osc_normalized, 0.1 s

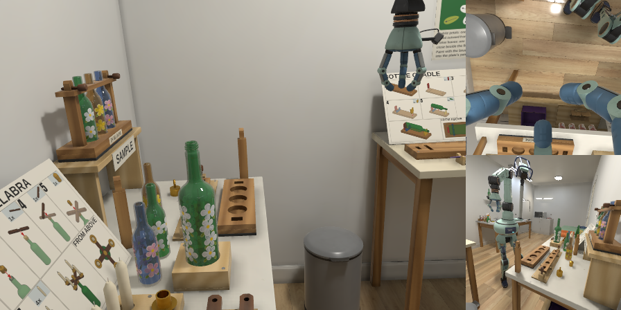R 273 -209 343, 0 0 -100, 0 100 0, 39, tips 0 -31 146, 23 13 146, -23 13 146. Base. Camera 198 906 507, 45 -84 -31, -89 -45 -6

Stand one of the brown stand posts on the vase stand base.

[0.000, 0.000, 0.000, 0.000, 0.000, 0.000, 0.56, 0.000, 0.000, 0.000, -0.006, 0.003, 0.000, 0.007, 0.003, 0.000, 0.123, -0.033, 0.047]
